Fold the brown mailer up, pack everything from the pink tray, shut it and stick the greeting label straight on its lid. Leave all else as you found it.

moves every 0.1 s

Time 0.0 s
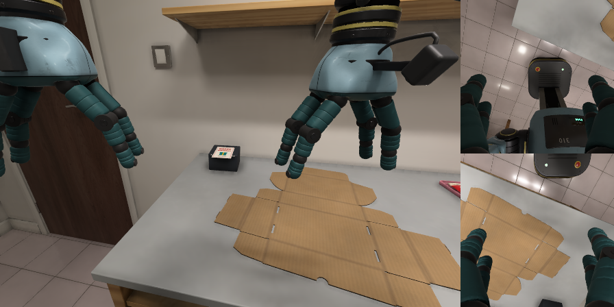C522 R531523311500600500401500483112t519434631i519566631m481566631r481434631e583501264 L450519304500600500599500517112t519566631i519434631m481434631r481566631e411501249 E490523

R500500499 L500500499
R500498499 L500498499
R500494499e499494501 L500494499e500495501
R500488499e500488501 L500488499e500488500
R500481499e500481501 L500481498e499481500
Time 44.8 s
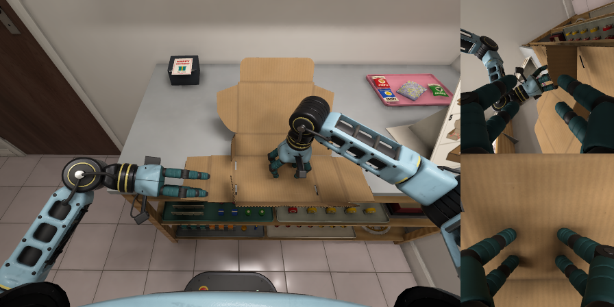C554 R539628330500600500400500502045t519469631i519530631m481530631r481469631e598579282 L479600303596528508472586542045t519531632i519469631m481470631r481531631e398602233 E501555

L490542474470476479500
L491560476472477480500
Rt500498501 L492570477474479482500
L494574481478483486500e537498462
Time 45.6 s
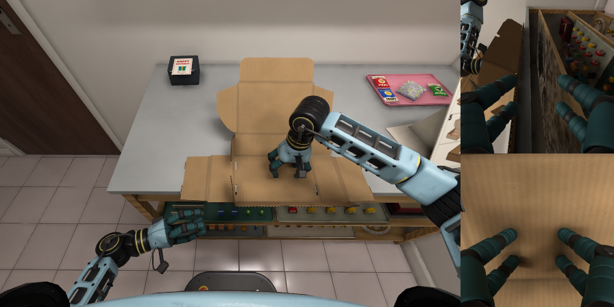C554 R539628330500600500400500502045t519469631i519531631m481530631r481470631e597579282 L475643295594507533493600498045t519531632i519469631m481470631r481531631e417604207 E501555

L500529509
Rt500498500
hold
hold
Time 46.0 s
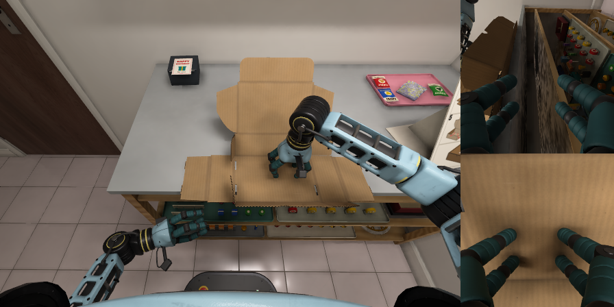C554 R539628330500600500400500502045t519469631i519531631m481530631r481470631e597579282 L475648296594508533493600498045t519531632i519469631m481470631r481531631e418606212 E501555

hold
Ri500507501 L500499516t500505499i500495500m500495500r500505500
L500496529e501509522
L499485532499500501500e497507520
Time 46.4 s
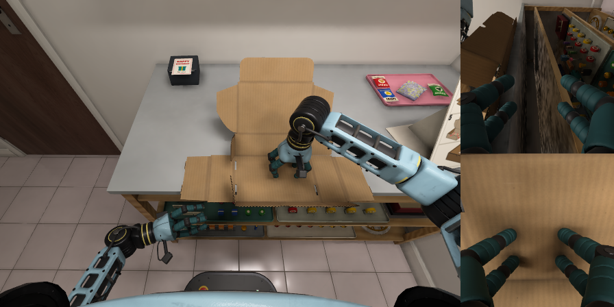C554 R539628330500600500400500502046t519469631i519531631m481530631r481470631e597579282 L475647302594508533492600498053t519535631i519466631m481466631r481534631e418608215 E501555

L497474523499500502500e491501510
Rr500500501 L497463512498501506500e482493498
L499457505496501511500m500499500e474487494
L504453501495504517500
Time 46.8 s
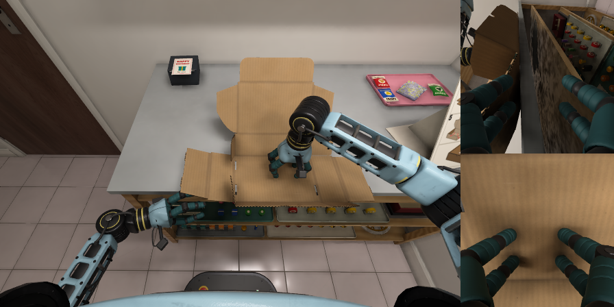C554 R539628330500600500400500502046t519469631i519531631m481530631r481470631e597579282 L474635306593518532483598494055t519535631i519465631m481465631r481535631e413606216 E501555

L509451500494508521500
L514453502494515524500m500498500
L518458504494519526500e464492563
Rt500499501 L524464507496518523500
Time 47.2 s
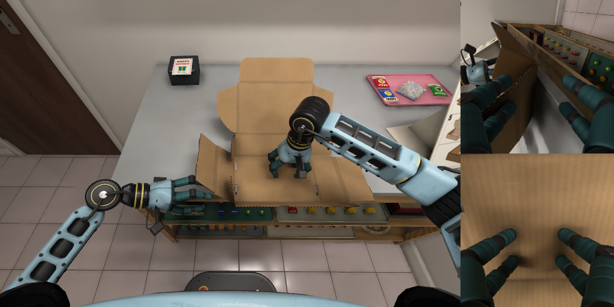C554 R539628330500600500400500502046t519469631i519531631m481530631r481470631e598579282 L479620306588545514456589493055t519535631i519465631m481467631r481535631e398602227 E501555

L530470508497515518500m500496500
Rr500499500 L535477508499512512500m500495500
L537484507500511508500
Ri500506502 L527491504500508505500m500495501
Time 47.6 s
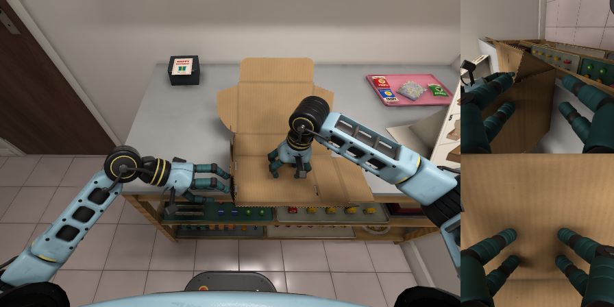C554 R539628330500600500400500502045t519469631i519531631m481530631r481470631e597579282 L490613308582558501442582500055t519535631i519465631m481465631r481535631e400603248 E501555

L512496502500505503500
L487501501500502506500
Rr500499501 L466503500500500510500
L453498500500500515500
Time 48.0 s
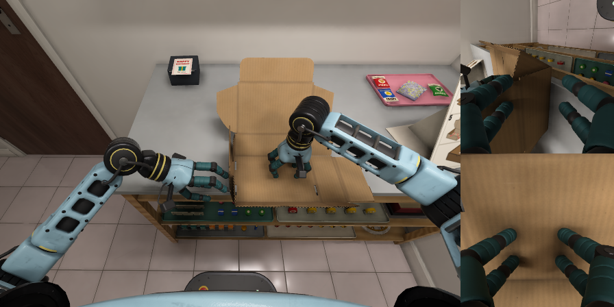C554 R539628330500600500400500502045t519469631i519531631m481530631r481470631e597579282 L484613309577564499436577501055t519535631i519465631m481462632r481535631e399602252 E501555

L448490501500500518500m500499500
L448482501500500520500m500500499e473475509
R502507499 L451477502500501522500m500501500
R502487499t500500501 L470465506502506525500m500502500
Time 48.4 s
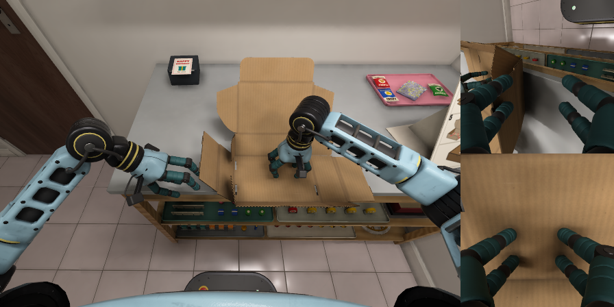C554 R539627330500600500400500502046t519469631i519531631m481530631r481470631e598579282 L467608309560580499420560501055t519536631i519465631m481463631r481535631e390593254 E501555

R504465499501498501500 L492454511505511530500m500502500e509471572
R515451501503486503500i500502501 L511449514507515532500e524460591
R529450501505472505500t500501499i500497499r500501499 L524453514508518531500e534448592
R543457503507458507500i500495498 L538468515507522527500e542445581
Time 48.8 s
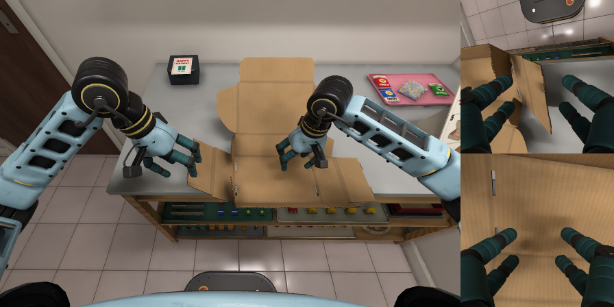C554 R544613329496600503402497483048t519469632i519534632m481530631r481469631e602574280 L470593313529596498406529520055t519536631i519465631m481464631r481535631e395582279 E501555

R550463504509450508500 L551482516506525522500e549446568
R554470507510446509500 L559493517506527518500e556447556
R554477510510445510500 L562499518505527516500e559447545
R554486513511445511500 L560506518505525512500e560449534
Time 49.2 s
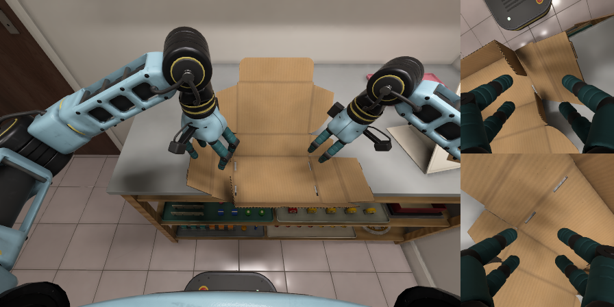C554 R561604332481598507431492428045t519470631i519531631m481530631r481470631e613565268 L488590319506600498413506550055t519536631i519465631m481464631r481535631e413564300 E501555

R554494516511445511500 L558513518504523508500e555454523
R554499518512445511500 L555522518503520503500e551468514
R551502522512448511500 L553528519502518500500
R537510534509462510500 L553531519501517498500
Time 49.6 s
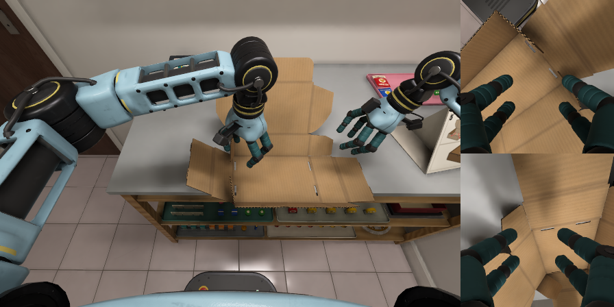C554 R579603339464593502487497401045t519470631i519531631m481530631r481470631e616562264 L507598326498600499427499568055t519536631i519465631m481464631r481535631e431551307 E501555

R521516545506479509500 L550534517501516498500
R507515537 L538543511501512498500
R500509520501498502500 L524553506
R498503506 L512560500
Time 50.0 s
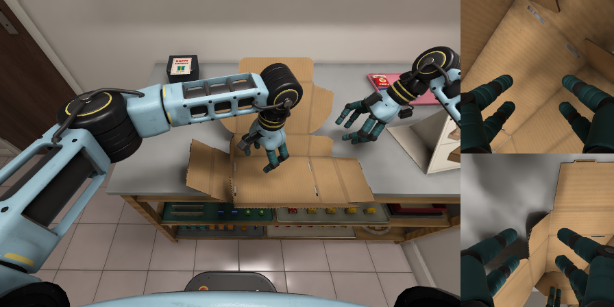C554 R582607350457590500499499400045t519470631i519531631m481530631r481470631e609566273 L518613329498600500436499577055t519536631i519465631m481464631r481535631e446555305 E501555

L507560498
L504547497
L503531498
L501519498
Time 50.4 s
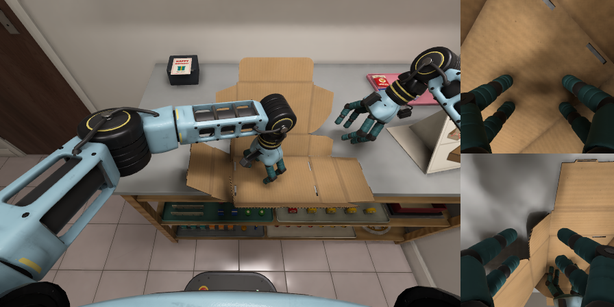C554 R582608350458591500499500400045t519470631i519531631m481530631r481470631e609566274 L520627330499600500436499577055t519536631i519465631m481464631r481535631e448563304 E501555

L500513499
hold
L499510499i500500501
Lt500500501
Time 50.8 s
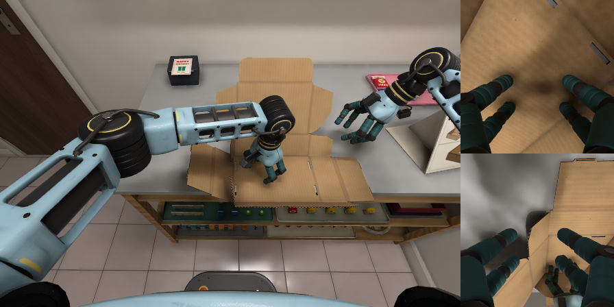C554 R582608351458591501499500400045t519470631i519531631m481530631r481470631e609566275 L521628330500600501436500577055t519536630i519465630m481465631r481536631e449564305 E501555

hold
Li500499501
Lt499500501
Li500499501m500499501
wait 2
R500500501 Li500499501
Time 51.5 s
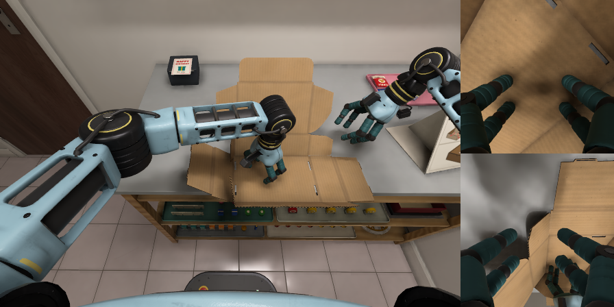C554 R582608351458591501499500400045t519470631i519531631m481530631r481470631e609566275 L520628330500600500436500577055t519535631i519465631m481464631r481536631e449563305 E501555

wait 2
Lr500500501
hold
Li500499502
R497507500 Lm500499501
R493520500
R488532500500499500500 Lm500499501
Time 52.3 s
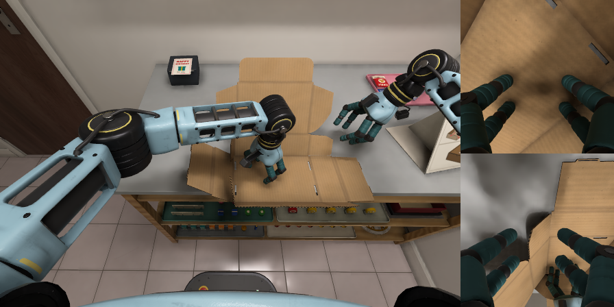C554 R582610351458591501499500400045t519470631i519531631m481530631r481470631e609567275 L520627330500600500436500577055t518535631i519465631m481465631r481536631e449563305 E501555

R486538500 Lt500501500
R487534492500499501500
R489522479500500504500 Li500498501
R490509467500500507500 L500511499500501500500
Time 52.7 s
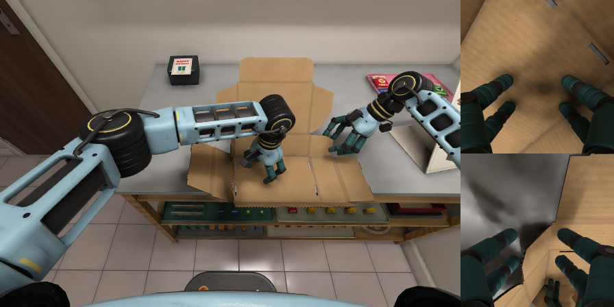C554 R578621349457590500500500400045t519470631i519531631m481530631r481470631e609571273 L521627330500600500436500577055t518535631i519465632m481465632r481535631e449563305 E501555

R491499461500500510500 Li500498500
R486493461500500510500 Lm500499500
R479491465500500508500
R470491472500500501500 L499511499r500499500
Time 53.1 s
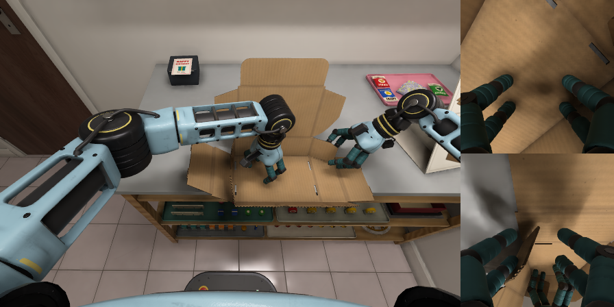C554 R573620337448585501499501400045t519470631i519531631m481530631r481468631e616568261 L521627331500600500436500577055t519536631i519465631m481465631r481536631e449564305 E501555

R463493480499499493500
R458497488499499485500r500502500
R456503495499499479500
R458510503500500475500r500502500
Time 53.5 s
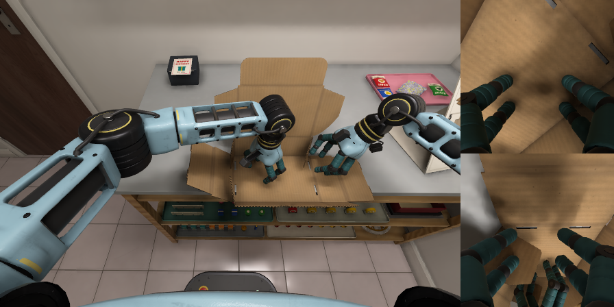C554 R562619331457590500499500400045t519470631i519531631m481530631r481469631e615568263 L520628331500600500436500577055t519535631i519465631m481465631r481536631e449564305 E501555

R462515512500500473500
R471514515500500476500
R482509512r500500501
R500497500501500498500r500499501 Lm500499500
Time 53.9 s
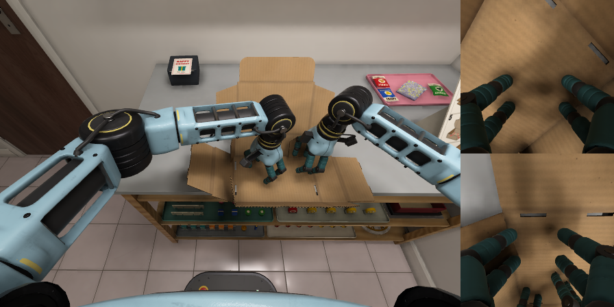C554 R551624334486599499500499400045t519470631i519531631m481530631r481471631e606574275 L521627330500600500436500577055t519535631i519464631m481464631r481535631e449564305 E501555

R520482485501500513500
R536471474501500521500 Lt500502500
R545467468500500522500r500498500
R549467467500500520500 Lm500499501
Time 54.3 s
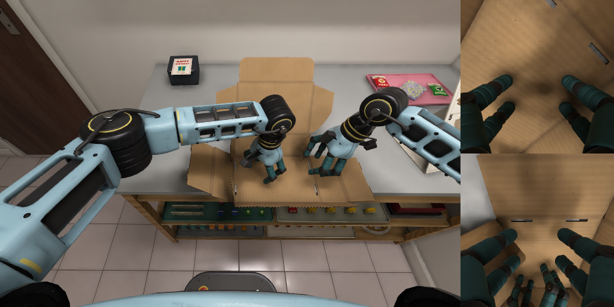C554 R559616328469595501499501400045t519470631i519531631m481530631r481470632e616567263 L520628331500600500436500577055t519535631i519465631m481464631r481536631e449564305 E501555

R550468467499499517500
R546474463499499512500
R540484455499500506500
R531495450500500500500
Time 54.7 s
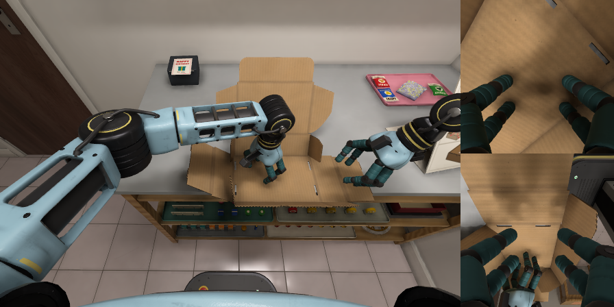C554 R574607315455589501500501400045t519470631i519531631m481530631r481469632e623547244 L520628331500600500436500577055t519535631i519465631m481465631r481536631e449564305 E501555

R525503449499500497500 Lt500502501
R515513459
R504525475
R494533490
